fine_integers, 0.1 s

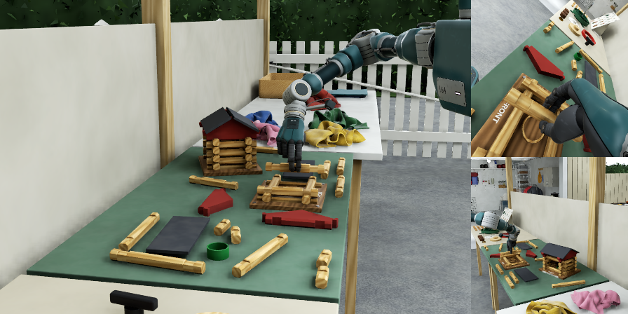R 413 -276 99, 0 0 -100, 36 93 0, 17, tips 15 30 124, 24 61 125, 6 62 125, -10 42 56, -22 42 51. Base. Camera 810 1352 524, -13 -96 -23, -99 14 -1
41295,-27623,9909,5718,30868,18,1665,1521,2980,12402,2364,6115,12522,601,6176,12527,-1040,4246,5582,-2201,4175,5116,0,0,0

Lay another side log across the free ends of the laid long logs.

39981,-33790,9226,5674,30895,-54,169,1721,4879,11749,2202,5059,12143,558,5270,12147,-1013,4230,5578,-2159,4179,5130,2,3,1
